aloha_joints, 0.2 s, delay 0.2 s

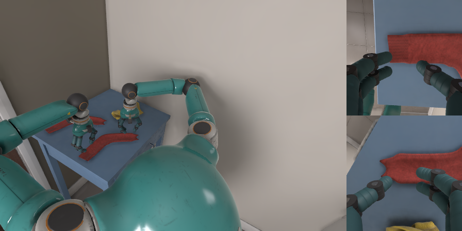R joints 104 70 -72 115 94 -88 10, 463 -179 868, 0 -1 -100, 51 86 -1, 33, tips 0 -25 145, 12 24 146, -12 24 146. L joints 110 45 -71 100 -88 91 9, 483 37 873, 0 -1 -100, 35 -94 1, 33, tips 0 26 146, 12 -25 147, -12 -25 147. Torso joints 388. Base. Camera -118 226 1530, 49 -63 -60, -70 -70 16
[1.916, 0.794, -1.241, 1.745, -1.541, 1.592, 0.157, 0.26, 0.000, 0.026, 0.146, 0.012, -0.025, 0.147, -0.012, -0.025, 0.147, 1.823, 1.214, -1.248, 2.004, 1.643, -1.535, 0.169, 0.26, 0.000, -0.025, 0.145, 0.012, 0.024, 0.146, -0.012, 0.024, 0.146, 0.388, 0.000, 0.000, 0.000]

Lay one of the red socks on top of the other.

[1.836, 0.760, -1.290, 1.724, -1.630, 1.522, 0.140, 0.26, 0.000, 0.026, 0.146, 0.012, -0.024, 0.147, -0.012, -0.024, 0.147, 1.722, 1.192, -1.285, 1.988, 1.543, -1.454, 0.144, 0.26, 0.000, -0.026, 0.145, 0.012, 0.025, 0.146, -0.012, 0.025, 0.146, 0.388, 0.000, 0.000, 0.000]
